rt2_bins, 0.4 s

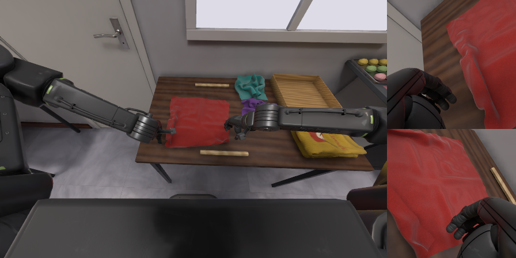R 408 -168 846, -11 -6 -99, 87 48 -13, 46, tips 12 10 105, 18 68 105, 3 68 105, -10 69 102, -23 71 92. L 390 144 846, -12 -2 -99, -97 -21 13, 46, tips 12 -10 104, 18 -69 105, 3 -69 105, -11 -69 103, -23 -71 92. Base. Head 0 58. Camera 122 -1 1337, 53 0 -85, 0 -100 0

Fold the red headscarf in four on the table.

0 132 124 145 131 122 112 110 128 128 128 128 128 128 128 128 128 128 128 128 128 128 128 137 135 144 130 122 114 107 128 128 128 128 128 128 128 128 128 128 128 128 128 128 128 128 128 128 128 128
